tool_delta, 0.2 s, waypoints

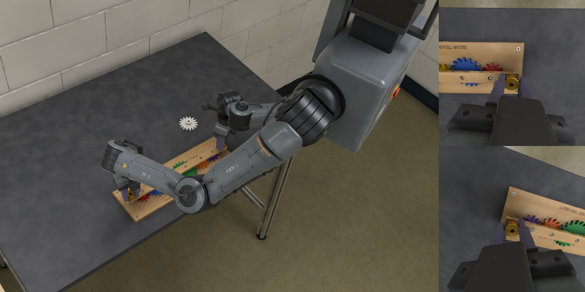R 170 1443 1254, 0 100 0, -40 0 -92, 29. L -130 1442 1005, 0 100 0, -87 0 -49, 29. Base. Camera 2342, 8 76 65, 99 -11 0

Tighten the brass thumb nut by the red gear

R500500498500500500515 L500500500500500500515 B500500500
